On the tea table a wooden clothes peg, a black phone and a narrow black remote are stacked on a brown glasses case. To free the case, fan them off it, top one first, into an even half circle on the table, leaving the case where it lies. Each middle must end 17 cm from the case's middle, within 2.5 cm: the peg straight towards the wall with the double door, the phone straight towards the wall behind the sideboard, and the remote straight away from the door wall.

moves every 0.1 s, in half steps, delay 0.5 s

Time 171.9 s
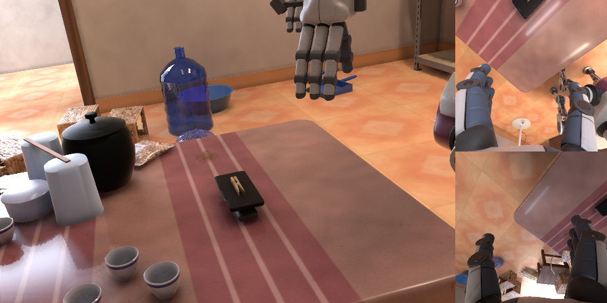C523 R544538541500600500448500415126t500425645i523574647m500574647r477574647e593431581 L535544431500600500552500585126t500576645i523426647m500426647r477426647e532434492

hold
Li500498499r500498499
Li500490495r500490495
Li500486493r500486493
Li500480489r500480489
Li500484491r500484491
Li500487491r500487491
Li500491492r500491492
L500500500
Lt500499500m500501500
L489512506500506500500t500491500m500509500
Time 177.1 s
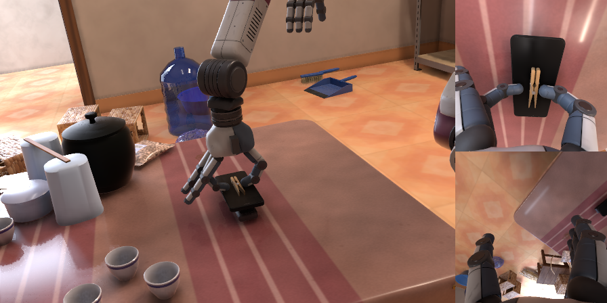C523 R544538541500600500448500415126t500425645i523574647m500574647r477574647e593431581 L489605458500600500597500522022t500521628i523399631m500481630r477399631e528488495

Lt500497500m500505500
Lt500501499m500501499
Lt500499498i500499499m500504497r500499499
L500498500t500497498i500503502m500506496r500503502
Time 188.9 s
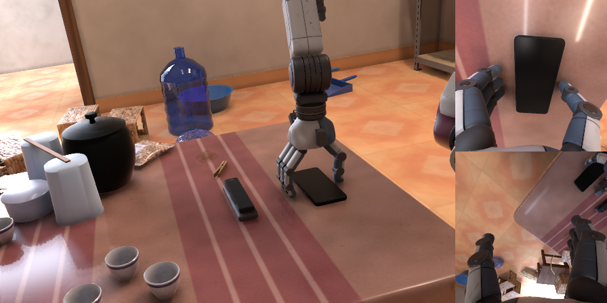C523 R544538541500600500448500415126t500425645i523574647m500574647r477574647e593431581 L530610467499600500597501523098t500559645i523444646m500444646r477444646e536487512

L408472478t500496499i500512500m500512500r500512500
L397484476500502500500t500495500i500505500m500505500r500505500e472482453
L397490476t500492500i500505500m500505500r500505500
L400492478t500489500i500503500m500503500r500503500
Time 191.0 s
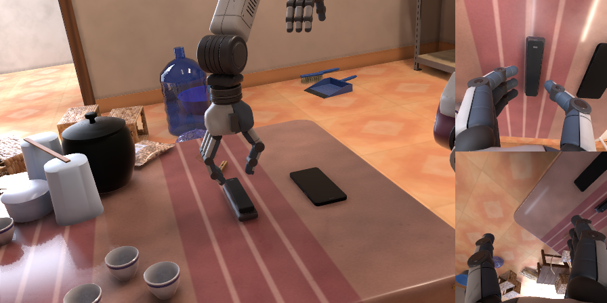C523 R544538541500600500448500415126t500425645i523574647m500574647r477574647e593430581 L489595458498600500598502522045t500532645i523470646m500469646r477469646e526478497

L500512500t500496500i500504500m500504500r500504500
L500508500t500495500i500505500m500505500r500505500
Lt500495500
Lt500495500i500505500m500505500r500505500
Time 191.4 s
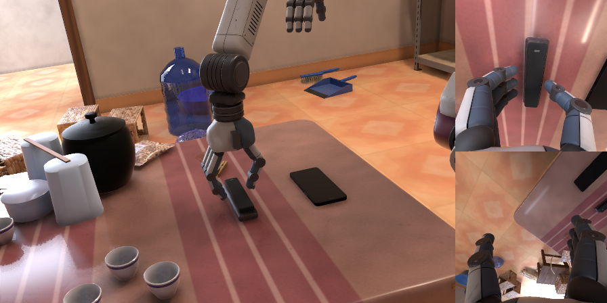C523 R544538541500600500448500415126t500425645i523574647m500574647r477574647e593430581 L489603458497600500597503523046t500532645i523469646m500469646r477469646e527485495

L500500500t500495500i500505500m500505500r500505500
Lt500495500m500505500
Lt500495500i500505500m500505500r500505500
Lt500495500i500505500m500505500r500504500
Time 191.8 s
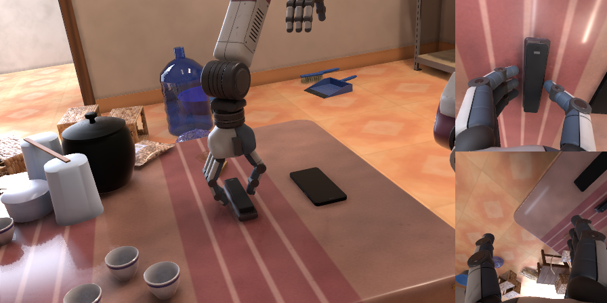C523 R544538541500600500448500415126t500425645i523574647m500574647r477574647e593430581 L489606458497600500597503523041t500530645i523472646m500472646r477471646e527487494

Lt500500499i500500501m500500501r500504500
Lt500497499i500501500m500501500r500501500
Lt500492497i500503499m500503499r500502499
Lt500486496i500506498m500506498r500504499
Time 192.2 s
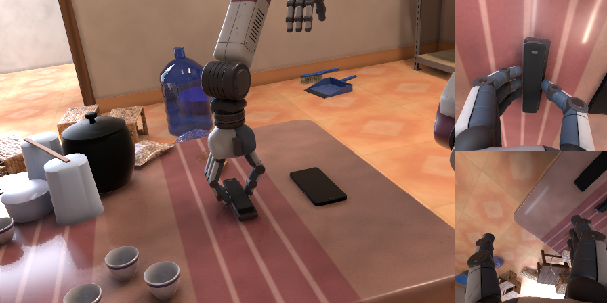C523 R544538541500600500448500415126t500425645i523574647m500574647r477574647e593430581 L489607458497600500597503523031t500525645i523477646m500477646r477477646e527487494

Lt500485495i500507497m500507497r500506498
L500496500i500507498
L500492500t500487496m500507498r500507498
L500486500
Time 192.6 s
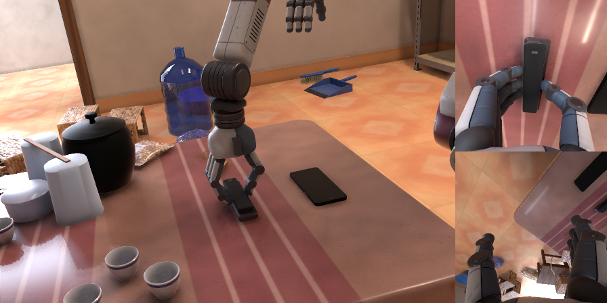C523 R544538541500600500448500415126t500425645i523574647m500574647r477574647e593430581 L489606458497600500597503523029t500525645i523478647m500478647r477479647e527487494

L500482500
L501476494
L502472489
L502480491
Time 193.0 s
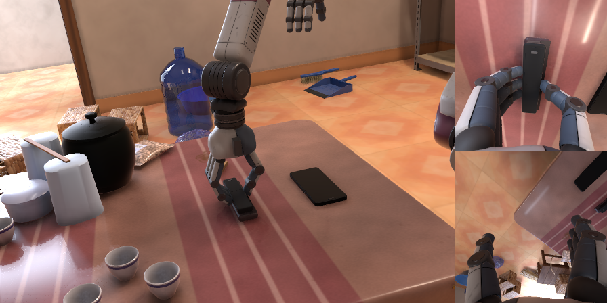C523 R544538541500600500448500415126t500425645i523574647m500574647r477574647e593431581 L489607458497600500597503523026t500523645i523479647m500479647r477479647e527487494

L501492496
L500498498500500498500
hold
hold
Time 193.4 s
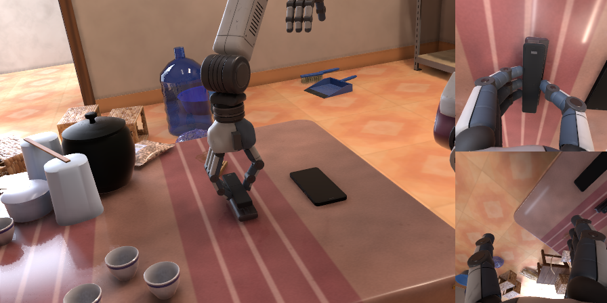C523 R544538541500600500448500415126t500425645i523574647m500574647r477574647e593430581 L489603457497600500597503523026t500523645i523479647m500479647r477479646e527484495

hold
L507500474
L513500442
L519500414
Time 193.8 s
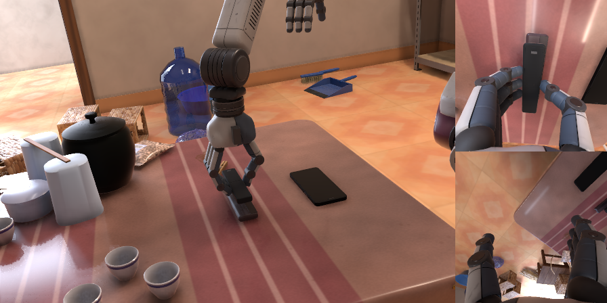C523 R544538541500600500448500415126t500425645i523574647m500574647r477574647e593431581 L490600456497600500597503523026t500523645i523479647m500479647r477479646e526482495

L523500401
L525500395
L525502395
L523512401
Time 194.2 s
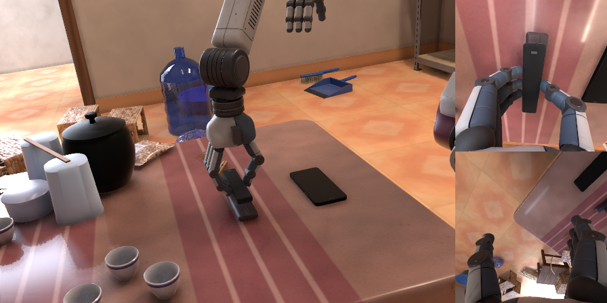C523 R544538541500600500448500415126t500425645i523574647m500574647r477574647e593430581 L490600456498600500597502523026t500523645i523479647m500479647r477479646e526482494

L519522412
L515534442
L507542474t500491497i500506498m500506498r500505498
L501536494t500497499i500502499m500502499r500502499
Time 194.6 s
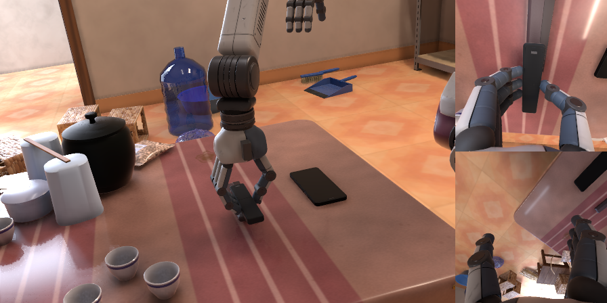C523 R544538541500600500448500415126t500425645i523574647m500574647r477574647e593430581 L495600434498600500597502523026t500523645i523479647m500479647r477479646e522483481

L500524500t500501500i500499500m500499500r500499500
L500510502t500502500i500498500m500498500r500498500
Lt500503500i500496500m500496500r500496500
Lt500505500i500496500m500496500r500496500
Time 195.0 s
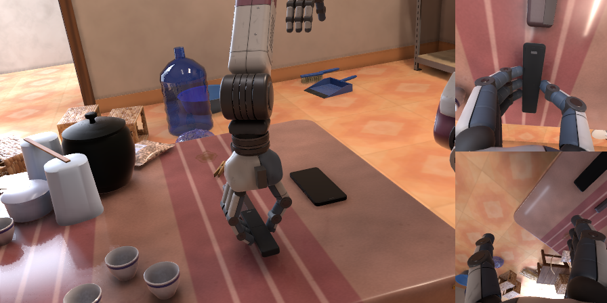C523 R544538541500600500448500415126t500425645i523574647m500574647r477574647e593430581 L499605417498600500597502523026t500523645i523479647m500479647r477479646e522490468

Lt500510500i500492500m500492500r500492500
Lt500512501i500494500
Lt500512501
Lt500510501m500498500
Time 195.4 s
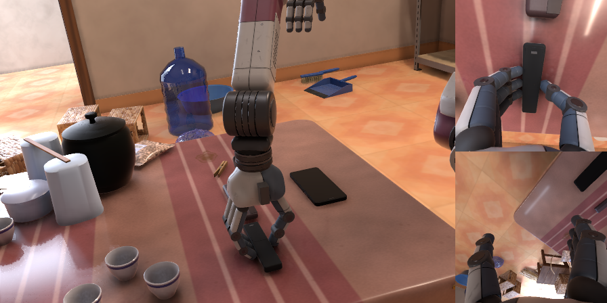C523 R544538541500600500448500415126t500425645i523574647m500574647r477574647e593430581 L499610416498600500597502523029t500524645i523477647m500478647r477478646e523494466

L500496500t500515500i500493500m500493500r500493500
L500482500t500519500i500490500m500490500r500490500
L498456500t500510500m500492500r500492500
L500426502t500510500i500486500m500487500r500487500e484432513
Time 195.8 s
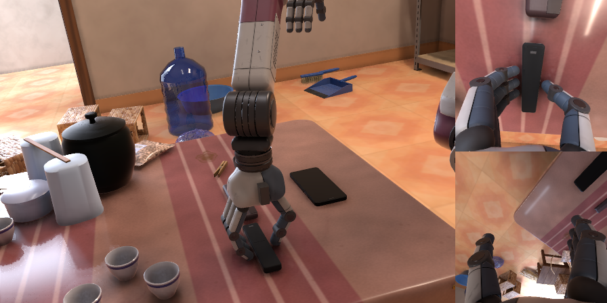C523 R544538541500600500448500415126t500425645i523574647m500574647r477574647e593431581 L499610416498600500597502523040t500529644i523471647m500471647r477471647e523494466

L500406500t500513500i500481500m500481500r500481500
L500396500t500520500i500478500m500478500r500475500
L500400500t500526500i500473500m500472500r500473500
L500416500t500519500m500480499r500483500
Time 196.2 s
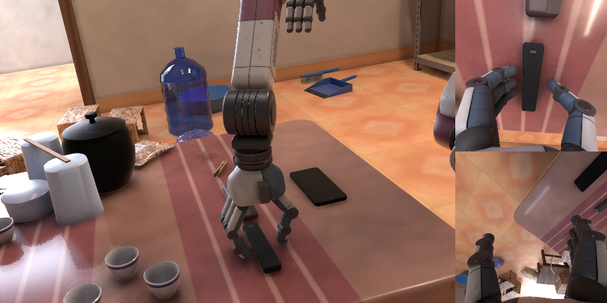C523 R544538541500600500448500415126t500425645i523574647m500574647r477574647e593431581 L499608416498600500597502523060t500542645i523465647m500465647r477465647e522493467

L500446500t500512499i500488499r500490499
L500476500t500505499r500496499
Lt500502500
L500500500500500500500t500501500r500498500
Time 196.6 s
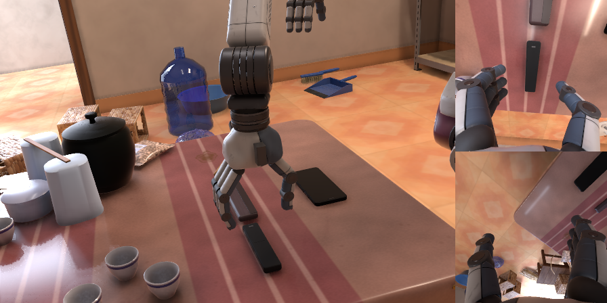C523 R544538541500600500448500415126t500425645i523574647m500574647r477574647e593431581 L499590416497600500597503523092t500556645i523446647m500446647r477446647e520477470

hold
hold
hold
hold
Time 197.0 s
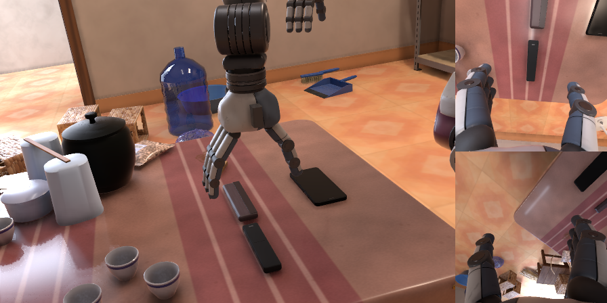C523 R544538541500600500448500415126t500425645i523574647m500574647r477574647e593431581 L499578416497600500597503523126t500575645i523427647m500427647r477428647e520468474

hold
hold
hold
hold
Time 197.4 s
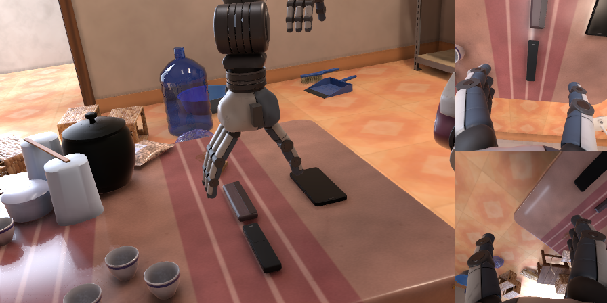C523 R544538541500600500448500415126t500425645i523574647m500574647r477574647e593430581 L499578416497600500597503523126t500576645i523426647m500427647r477426647e520468474

hold
hold
hold
hold
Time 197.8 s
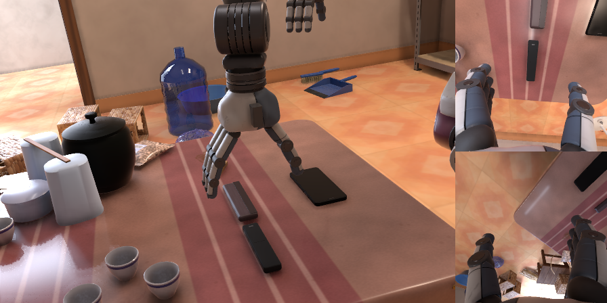C523 R544538541500600500448500415126t500425645i523574647m500574647r477574647e593430581 L499578416497600500597503523126t500576645i523426647m500427647r477426647e520468474

done
